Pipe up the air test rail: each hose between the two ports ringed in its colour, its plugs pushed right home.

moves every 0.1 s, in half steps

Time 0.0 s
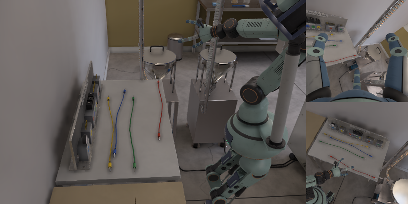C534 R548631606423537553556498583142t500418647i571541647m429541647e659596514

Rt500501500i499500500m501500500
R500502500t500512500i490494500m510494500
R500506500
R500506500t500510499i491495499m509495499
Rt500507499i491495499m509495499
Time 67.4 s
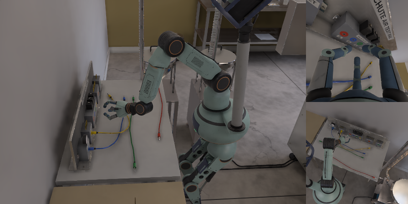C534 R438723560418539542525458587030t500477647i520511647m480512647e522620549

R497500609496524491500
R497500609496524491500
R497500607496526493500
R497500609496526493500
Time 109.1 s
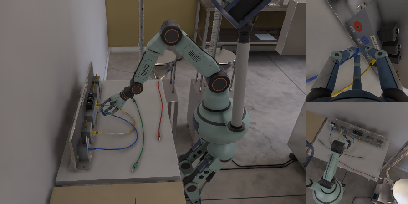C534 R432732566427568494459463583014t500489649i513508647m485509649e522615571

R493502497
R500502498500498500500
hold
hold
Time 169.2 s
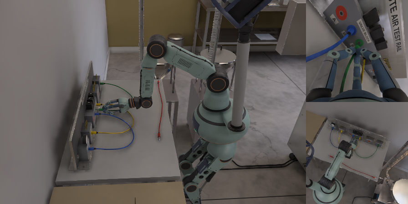C534 R431735578402521492483451586006t500487646i504502647m487508646e506637580

Rm508496497
Rt500506498m507496497
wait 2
Rt500505498i494496496m506496497
Rt500506497i493495495m507495496
R494500499t500507497i492494495m508495496
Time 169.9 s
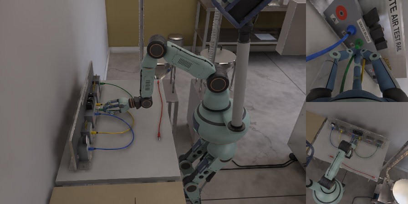C534 R431735578402521492483451586001t500490646i502502645m490507645e506637580

R488500501
R479498498t500504498i496497497m505497498
R473500498i496497497
R467500497
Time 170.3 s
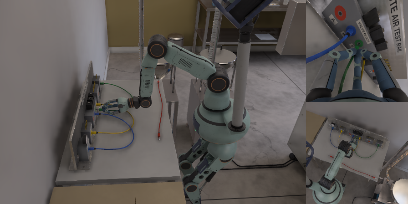C534 R430735578403521492483451586001t500491645i502503645m489508646e506637580

R465500497t500504498i494495496m506494496
R459502499t500505498m507493496
R471508500t500506498i493494496m507493496
R473508500t500507497i492494494m507492495
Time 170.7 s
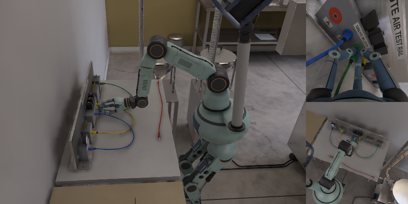C534 R425734577402520492483451586001t500490645i502502645m492509645e506637579

R469508501t500508497i490494494m508491495
R476510501t500509496i489493493m508491495
R484510503t500510495i488493492m508490494
Rt500510495i487494492m509490494
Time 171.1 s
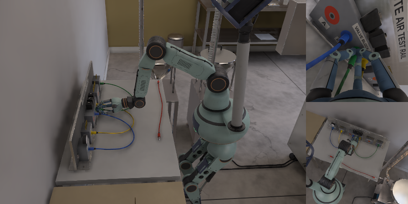C534 R421734577402520492483451586000t500491646i502500645m495507644e505638579

Rt500511494i486494491m508491493
Rt500512494i486493490m510491493
Rt500509495i490496493m506493495
Rt500499498i502503498m497498499
Rt500489500i514511501m488504502
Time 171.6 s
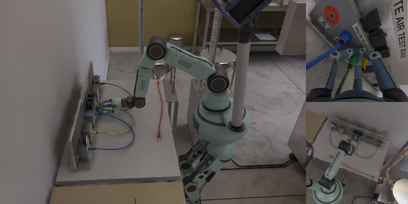C534 R421734577402520492483451586000t500489645i503500643m495507643e505638579

Rt500487501i517513503m485505503
Rt500487502i517511503m483505504
Rt500490501i510506502m484505503
Ri509505502m487505502
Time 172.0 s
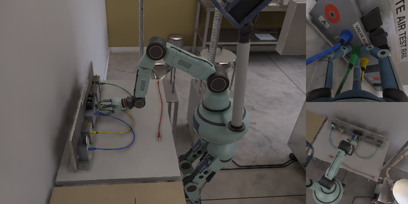C534 R421735577402521493483451585028t500475647i516509644m480510647e505638579

R498500500t500496500i508505503m490504501
Ri508505503
Rt500499501i509505504m497502501
Rt500501500i509505504m500502500
Ri509505504m502502500
Rt500502500i510505505m503501500
Rt500502500i510506505m503501500
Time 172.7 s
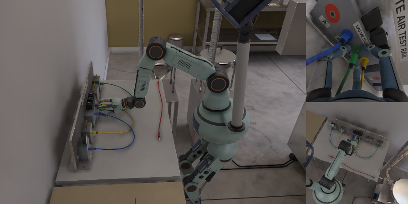C534 R421735577402521493483451586033t500475647i518510645m476513647e505639579

Rt500502500m503500500
Ri511506504m503500500
Rt500501500
R502498500m502501500
R512498499i511507504
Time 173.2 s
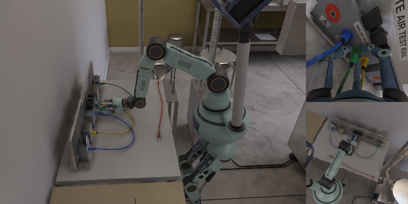C534 R422735577402521493483451586030t500477647i520512647m480512647e505639579

R521500502
R525500503
R527500502i495497498m500500499
R527500502i492495497
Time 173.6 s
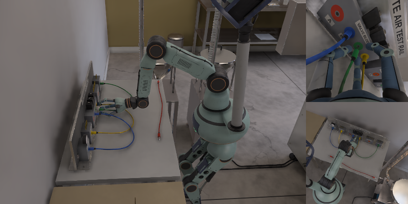C534 R426735577402520492483451586036t500477647i528516649m481512647e506638580

R525500501i492495497
R523500501
R517502502
R509500502m499500501
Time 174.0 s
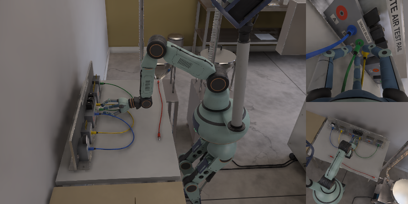C534 R431735578402521492483451586030t500477647i521512647m481512646e506637580

hold
R502500500
Rm499501500
hold
Rt500503500i498499500m502499500
Rt500505500i496498500m504498500
Rt500505500i496498500
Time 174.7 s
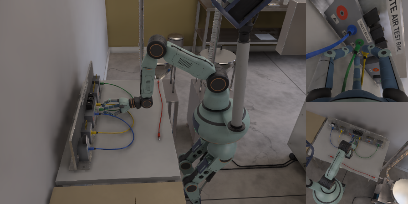C534 R432735578402521492483451586028t500479647i519511647m481511647e506637580

Rt500505500i496498500m505497500
Rt500505500i496497500m505497500
Rt500505500i496497500m505497500
Rt500505500i496497500m505497500
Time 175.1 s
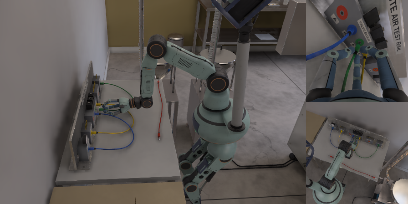C534 R432735578402521492483451586016t500485647i515508647m486508647e506637580

Rt500505500i495498500m505497500
Rt500503500i495498500m501500500
Rt500500499i495498500
Ri495497500
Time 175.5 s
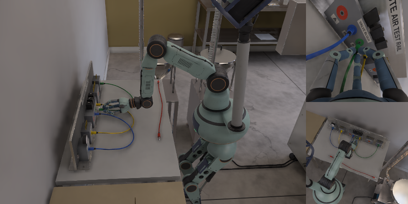C534 R432735578402521492483451586008t500489647i509506647m488507648e506637580

Ri495497500
Ri495497500
Ri495497499
Rt500502499i497498498m504497498
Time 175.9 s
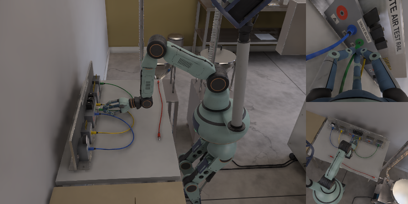C534 R432735578402521492483451586005t500488646i505503647m488507647e506637580

Rt500513494i484491488m518489489
Rt500520488i476486479m526484480
Rt500521487i475486478m526484479
Rt500522486i473485475m528483477
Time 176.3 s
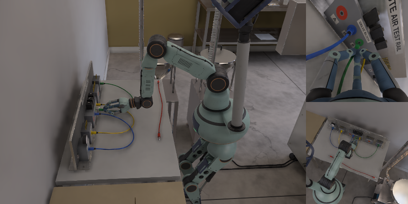C534 R432735578402520492483451586000t500491645i501501645m492506646e506637580

Rt500498502i503501502m498500501
Rt500502501
hold
Rt500503498i496498498m504497498
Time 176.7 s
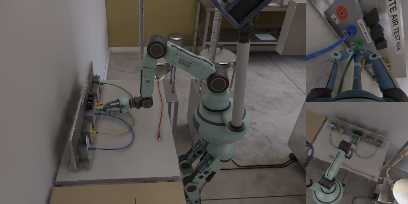C534 R432735578402521492483451586002t500490647i504503647m490507647e506637580

Rt500515491i481488486m520488487
Rt500525483i469481472m531481474
R494500499t500530479i466479464m535478466
R487500499t500529479
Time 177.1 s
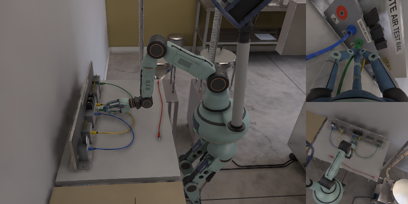C534 R432735578402521492483451586000t500492646i501502646m492506646e506637580

R481500498
R473502498m535480467
R465502498i468480465
R458502495
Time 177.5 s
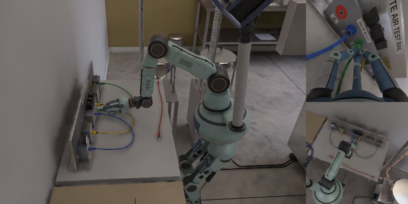C534 R431735578403522493483451586000t500492645i501502645m491505646e506637580

R450502495t500527481i468480466m534480469
R441502494t500523484i472482472m531482474
R433502494t500520488i476484478m527485480
R425502494t500516491i480487483m522487485
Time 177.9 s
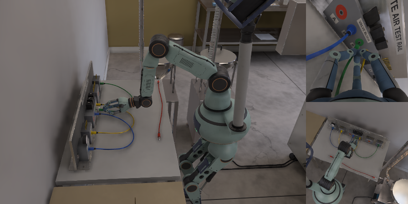C534 R431735578403523493482452586000t500492645i501502645m491505645e506636580

R423502492t500513494i484490488m518490490
R485510499500500498500t500508497i489492493m513493494 B500500500
Rt500504500i495495497m507496498
hold
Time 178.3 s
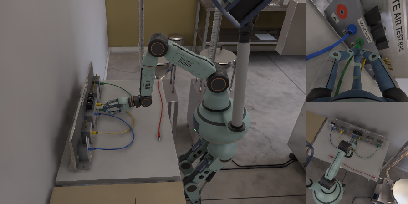C534 R431735578403525493481452586000t500491645i502502646m491505646e507634580

hold
hold
hold
R485508499
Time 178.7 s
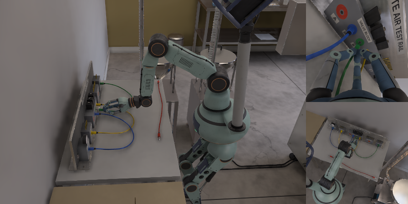C534 R431735578403524493482452586000t500491646i502502646m491506646e507635580

R487506499
R487504499
R490504500
R492502500
R494502499i494495496
